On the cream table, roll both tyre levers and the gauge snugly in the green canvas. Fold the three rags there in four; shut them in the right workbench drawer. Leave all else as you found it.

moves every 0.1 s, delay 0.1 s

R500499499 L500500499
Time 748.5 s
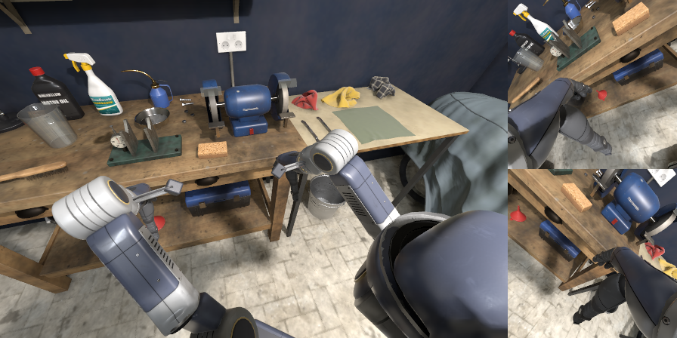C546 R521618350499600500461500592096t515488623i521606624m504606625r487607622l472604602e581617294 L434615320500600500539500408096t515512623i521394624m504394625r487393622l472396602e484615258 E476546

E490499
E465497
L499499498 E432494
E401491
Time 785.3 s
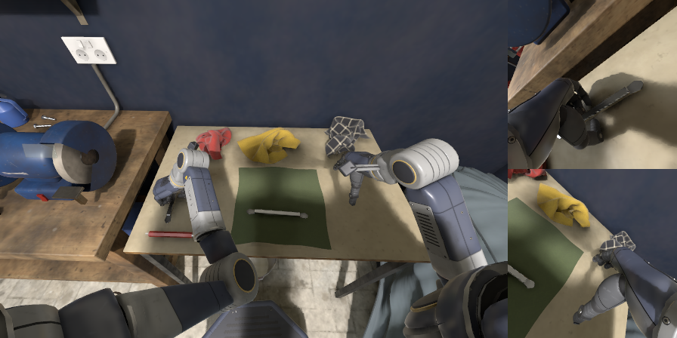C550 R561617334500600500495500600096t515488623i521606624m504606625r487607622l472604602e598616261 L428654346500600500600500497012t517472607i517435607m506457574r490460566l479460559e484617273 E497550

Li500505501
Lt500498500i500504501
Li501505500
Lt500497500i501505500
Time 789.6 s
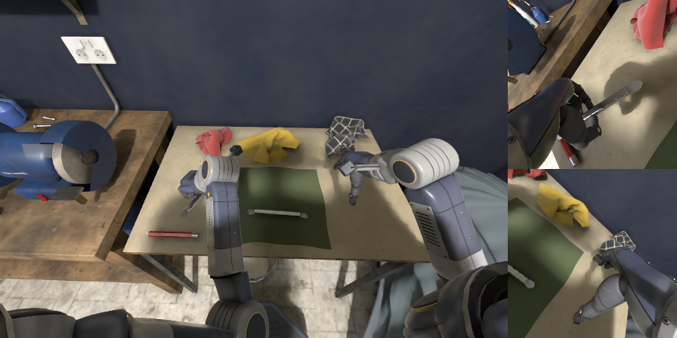C550 R560617334500600500495500600096t515488623i521606624m504606625r487607622l472604602e598616261 L459640339500600501583500444003t518467606i518442608m506455563r490458556l478458551e488621253 E497550

L525499493500515500500
L525499492500514499500
L525500492500514499500
L525499492500515500500e497503487
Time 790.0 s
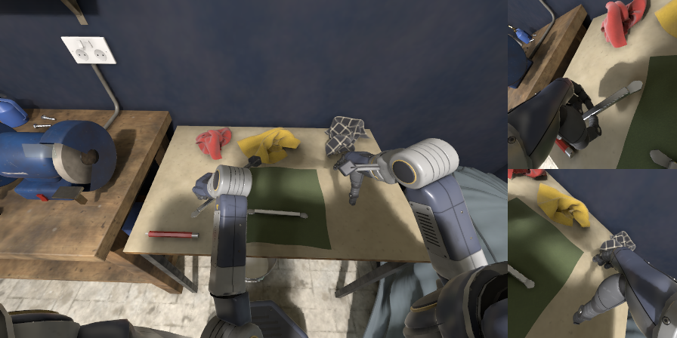C550 R560617334500600500495500600096t515488623i521606624m504606625r487607622l472604602e598616261 L472640336500600501566500425003t518467606i518442608m506455563r490458556l478458551e485624246 E497550

L525499492500515500500e498502488
L525499492500515499500
L525499492500515499500
L525499492500514500500
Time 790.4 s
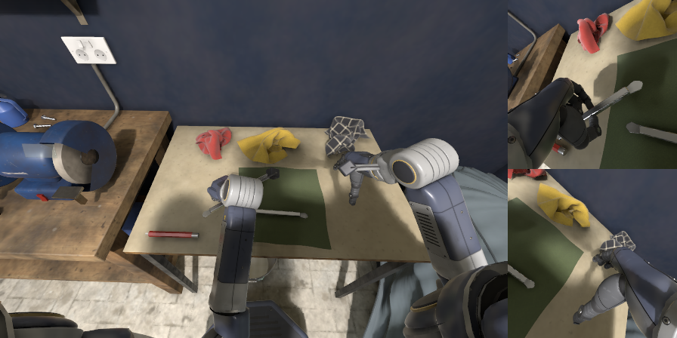C550 R560617334500600500495500600096t515488623i521606624m504606625r487607622l472604602e598616261 L482640333501600500549500413003t518467606i518442608m506455563r490458556l478458551e483625241 E497550

L525499492500514500500
L525499492500515500500
L525499493500515500500
L525499492500514499500
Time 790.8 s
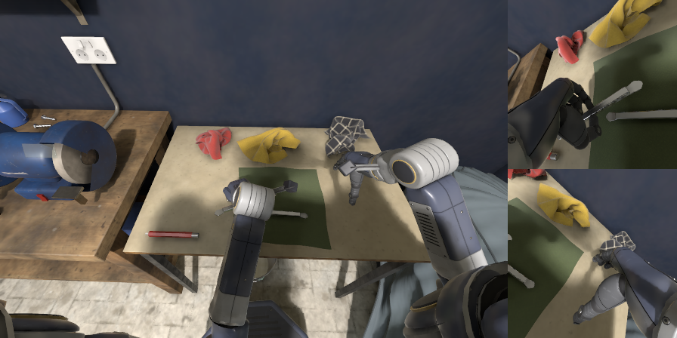C550 R560617334500600500495500600096t515488623i521606624m504606625r487607622l472604602e598616261 L493640330500600500529500404003t518467606i518442608m506455563r490458556l478458551e481627239 E497550

L525499492500514499500
L525499492500515500500e501499496
L525499492500515500500e502498496
L525498492500514499500
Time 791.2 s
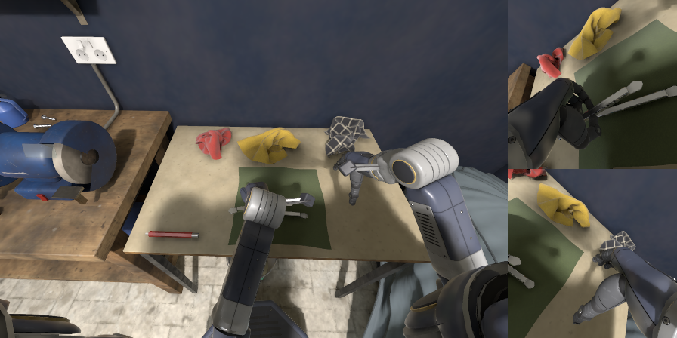C550 R560617334500600500495500600096t515488623i521606624m504606625r487607622l472604602e598616261 L506640327500600500504500400003t518467606i518442608m506455563r490458556l478458551e481627237 E497550

L525500493500514499500i502509495r500499500e497502502
L523506493500510500500e492505504
L519513494500504500500e492505502
L511513497e492504501
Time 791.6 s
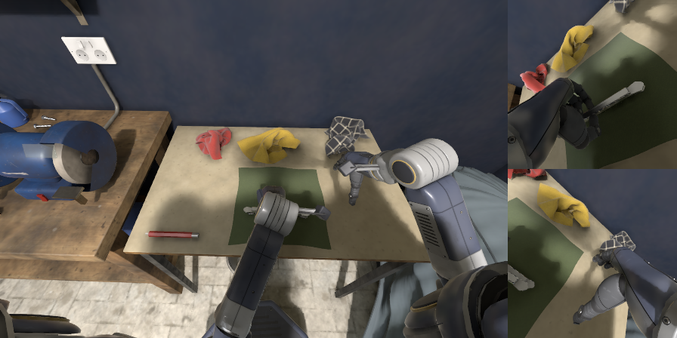C550 R560617334500600500495500600096t515488623i521606624m504606625r487607622l472604602e598616261 L515643324500600500493500400003t518467606i519442608m506455563r490457556l478458551e478628238 E497550

L503511498e491505502
L499510499e490505502
L498510499e490505502
L499505499
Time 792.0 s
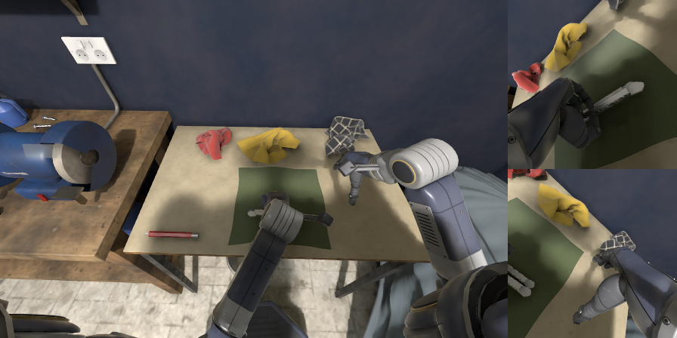C550 R560617334500600500495500600096t515488623i521606624m504606625r487607622l472604602e598616261 L516648324500600500493500400003t518467606i519442608m506455563r490457556l478458551e474630239 E497550

hold
hold
hold
L499501499
L499502499500501500500
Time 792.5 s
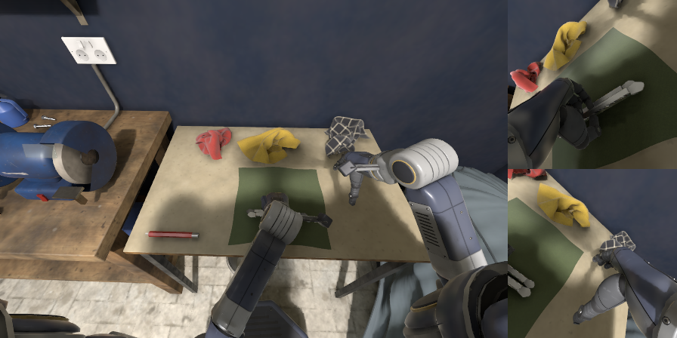C550 R560617334500600500495500600096t515488623i521606624m504606625r487607622l472604602e598616261 L516650324500600500493500400003t518467606i519442608m506455563r490457556l478458551e473631239 E497550

L499503499
L499503499
L499503499501500500500
L499503499
